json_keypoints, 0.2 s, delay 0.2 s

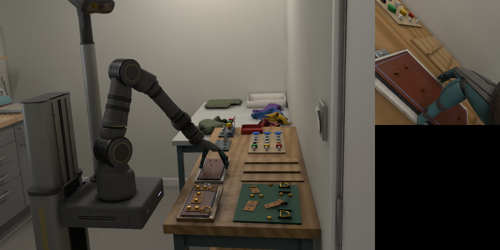R 358 265 26, 4 3 -100, 100 0 4, 81, tips 13 -11 103, 18 88 105, 3 89 105. Base. Camera 585 -1309 546, -19 96 -22, 98 19 -6
{"arm": {"points": [354.0, 260.6, 145.5, 308.1, 264.5, 23.8, 408.6, 264.6, 27.5], "thumb": [12.6, -10.7, 103.1], "index": [17.5, 88.1, 104.6], "middle": [3.3, 89.5, 105.2]}, "base": [0.0, 0.0, 0.000]}

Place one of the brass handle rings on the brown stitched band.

{"arm": {"points": [354.1, 260.7, 157.1, 308.2, 264.6, 35.4, 408.7, 264.7, 39.0], "thumb": [12.6, -11.1, 102.6], "index": [17.5, 88.7, 104.4], "middle": [3.4, 89.7, 105.2]}}
